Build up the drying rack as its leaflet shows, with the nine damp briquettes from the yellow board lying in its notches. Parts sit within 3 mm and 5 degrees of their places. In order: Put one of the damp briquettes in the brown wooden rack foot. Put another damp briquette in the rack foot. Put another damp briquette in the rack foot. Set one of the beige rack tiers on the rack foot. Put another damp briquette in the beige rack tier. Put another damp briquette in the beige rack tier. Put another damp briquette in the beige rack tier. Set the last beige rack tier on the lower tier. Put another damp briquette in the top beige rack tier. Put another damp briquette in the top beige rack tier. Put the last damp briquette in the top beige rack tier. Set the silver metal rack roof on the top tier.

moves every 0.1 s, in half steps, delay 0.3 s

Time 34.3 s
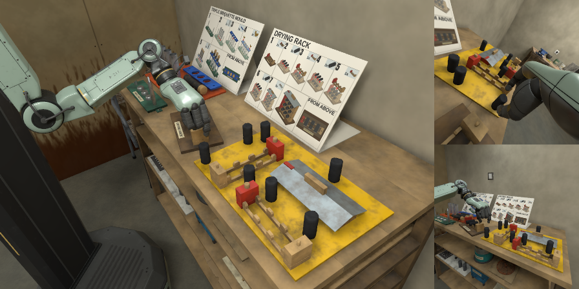C538 R477637441507599485561484423028t519523649i520589650m508553589r486549579e378603436

R572500437470484540500
R567500442474484535500
R563502445476486530500
R557504449480488525500
R542506462486490516500
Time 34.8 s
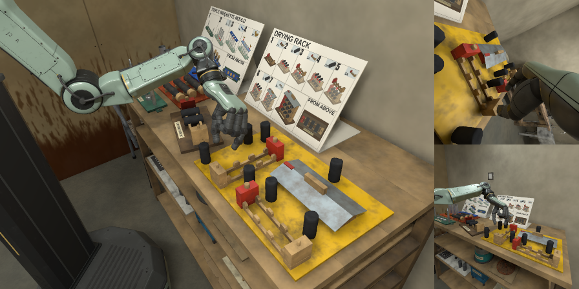C538 R496636421471584454578493438028t519523649i520589650m508553589r486549579e406593440

R525508477493494508500
R512506492497496503500
R504502500
hold
R500502500500500500500
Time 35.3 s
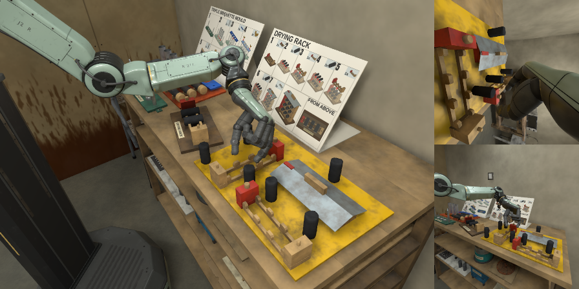C538 R507637410461571441584501445028t519523649i520589650m508553589r486549579e419585440

hold
hold
R502514501500510500500
R504528500500520500500
R507532498500522500500
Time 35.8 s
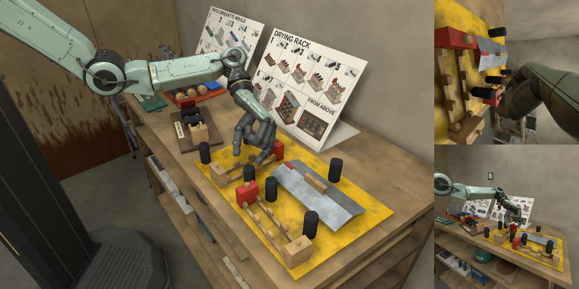C538 R508637410461571441584500446028t519523649i520589650m508553589r486549579e419584440

R504534500500518500500
R503532499500512500500
R500524500
R498516499
R500508500501500498500
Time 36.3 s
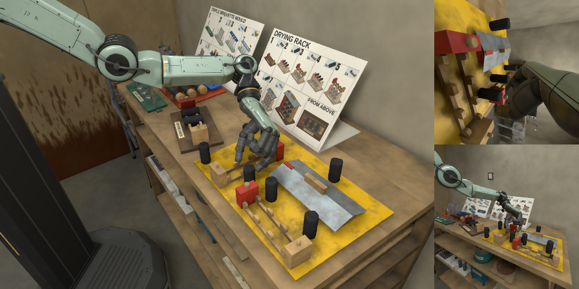C538 R508645410452570447574500433028t519523649i520589650m508553589r486549579e433571442

hold
hold
Rt501503500i500498500
Rt500506500i500495500
R498500499t500510500i500491500
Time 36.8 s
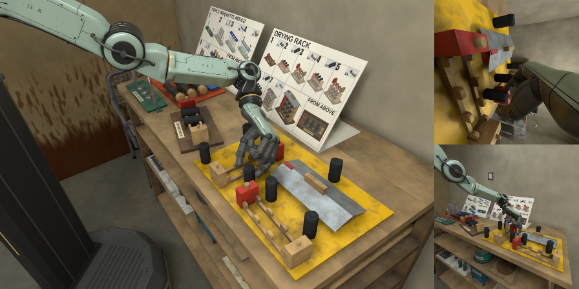C538 R508648410452570448573500432028t519523649i520589650m508553589r486549579e434569443

Rt500511500i501489500
Rt500501500i500498500
Rt501504499i501494499m500500499r500500499
Rt501510497i502489497m500500496r500500496
Rt501514496i502485496
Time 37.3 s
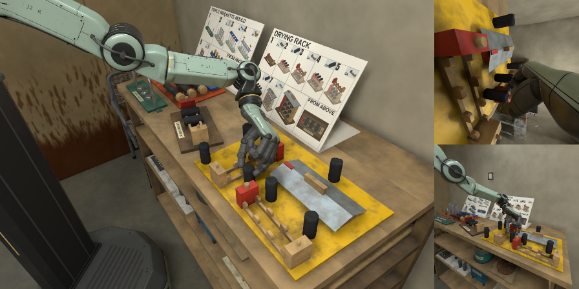C538 R508648410452571448573500432015t519533649i520581650m508553589r486549579e434570442

Rm500500496r500500496
Rt501514497i502486496m500500496r500500497
Rm500500496r500500497
Rm500500496r500501497
Rm500500496r500501497
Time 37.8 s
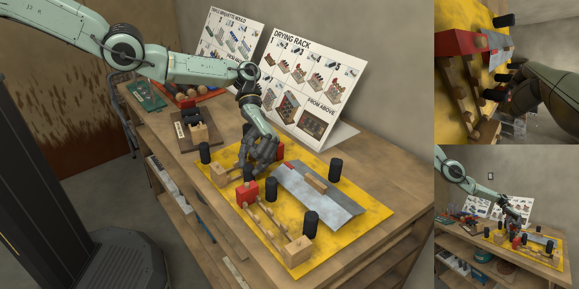C538 R508648410452571448573500432013t520534648i520579650m508553585r486549575e434570442

R500496500
R502484501m500500497r500501497
R501468503
R499452508501500496500m500501497r500501498
R495442513500502494500
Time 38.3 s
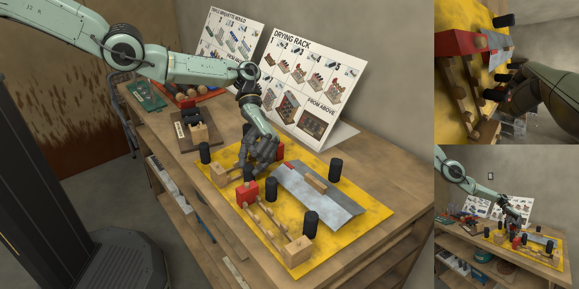C538 R508648410452571448573500432013t520534648i521579650m508553579r486550570e433571442

R496438518499502491500
R494442534501502485500
R489448553504504478500
R485452563504504472500
R476464581508506462500
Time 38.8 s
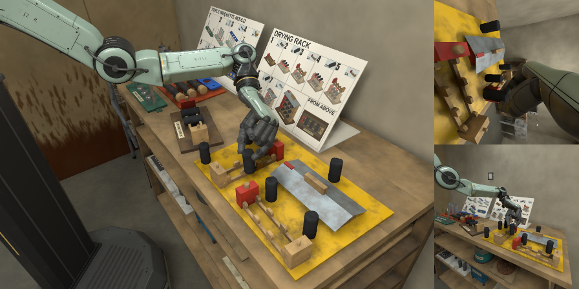C538 R508633414457574449573496431013t520534648i521579650m508554576r486551568e424580443

R464482597512508451500
R449498607516508444500
R435510610524510441500
R422518606529510440500
R415522590532510444500
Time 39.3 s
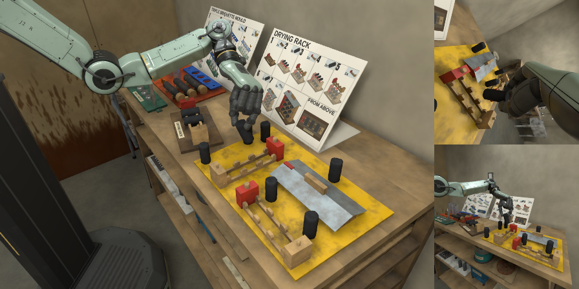C538 R502624436486590458564476427013t520534648i521579650m508554576r486551568e406591448

R415522575537510447500
R414524560539508453500
R412526548540508455500
R414528536541508460500
R416530526541508464500
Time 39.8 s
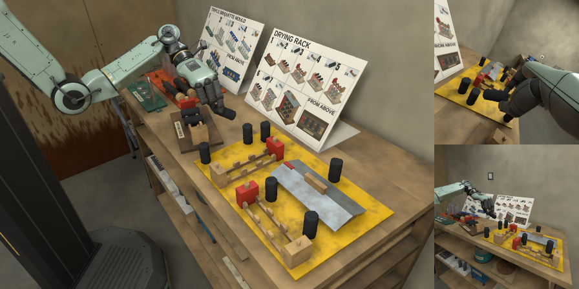C538 R483629462535593485541471413013t519534648i521579650m508554576r486551568e377603443

R421538518540506468500
R433552509538506473500
R449560505530504481500
R471556502516502491500
R489540500505500498500
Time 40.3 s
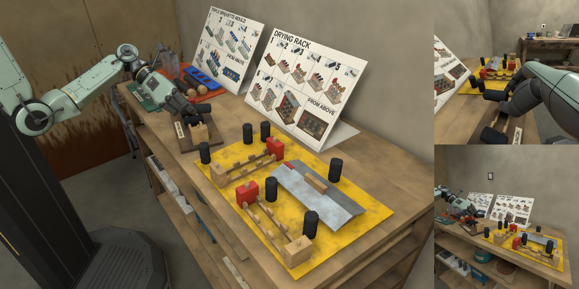C538 R461637472565575513527493404013t519534648i521579650m508554576r486551568e356606425

R496520500
R497508501502500501500
hold
hold
hold
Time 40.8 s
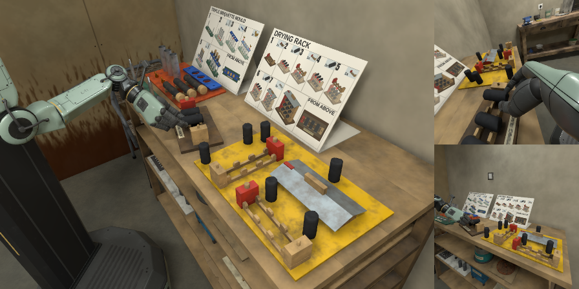C538 R456647472571568520526502403013t519534648i521579650m508554576r486551568e353606421

R501514498499498502500
R501530498499496502500
R501534498499498502500t503514496r500501499
R500530500
R500522500
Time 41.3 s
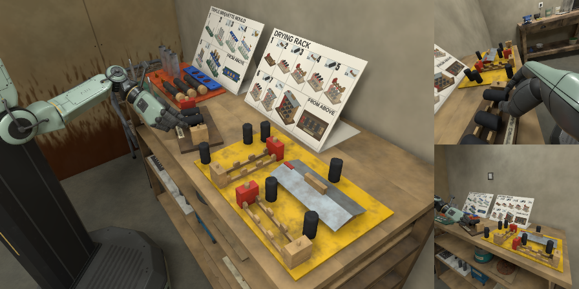C538 R456650472570568521526502404013t519534648i521579650m508554576r486551568e353606421

R498514499t501510498i501489498
Rt500503499i500496499
Rt499500500i500501500
R500500500t500499500
Ri500501500
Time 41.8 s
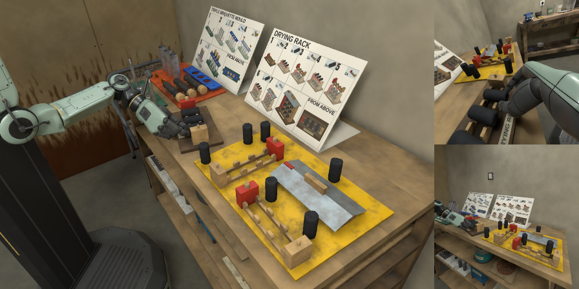C538 R456656472570569521527502404013t520534648i521580650m508554576r486552567e353606422

Rt500499500
Rt500497500i500502500
Rt500496500i500503500
Rt500497500
Rt500498500i500501500m500499504r500498504
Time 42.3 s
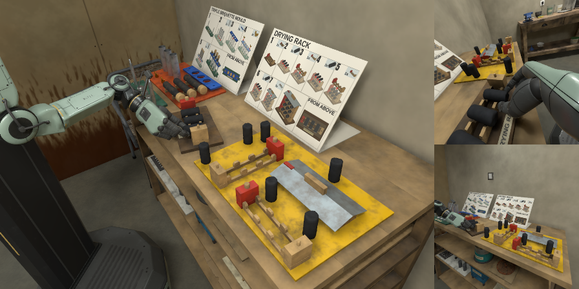C538 R456656472569569521527502404016t520532648i520582650m508554576r486552567e353606422

R498500499m500499507r500499506
R487500495m500500507r500499506
R476500489t500499500i499500500m500500507r500499507
R478500479m500500507r500499506
R485500467m500498505r500498505
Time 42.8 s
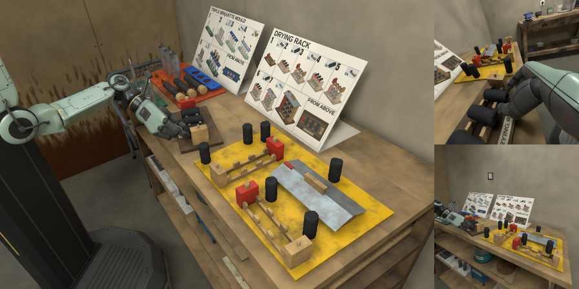C538 R455656472569569521527502404021t520529648i520584650m508553581r486551572e353606421

R499500463m500500503
R513500471m500500502
R518500485r500500501
R518500498
R515500506
